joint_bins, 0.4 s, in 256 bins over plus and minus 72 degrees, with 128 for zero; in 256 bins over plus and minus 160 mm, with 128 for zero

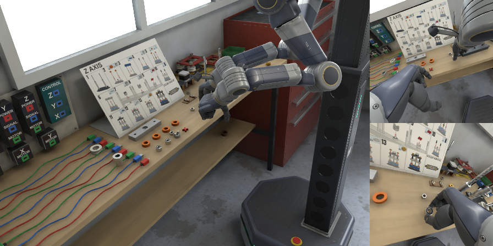R joints -81 38 25 48 -54 -78 102, 369 211 35, 9 15 -98, 87 -50 0, 9, tips 15 29 124, 15 62 125, 6 44 72, -10 41 63, -21 39 57. L joints 4 -31 60 113 67 -85 -44, 209 355 106, 4 -34 -94, -99 -12 0, 44, tips 15 -6 124, 15 -87 126, 6 -44 74, -10 -40 67, -21 -39 60. Torso joints 668. Base. Camera -366 1196 698, 56 -65 -51, -79 -61 -8

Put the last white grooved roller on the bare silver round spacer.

126 132 126 152 130 108 110 0 128 128 128 128 128 128 128 128 125 128 128 126 128 128 126 128 128 128 128 128 128 128 118 128 128 128 128 128 128 128 128 128 128 128 128 128 128 128 128 128 128 128
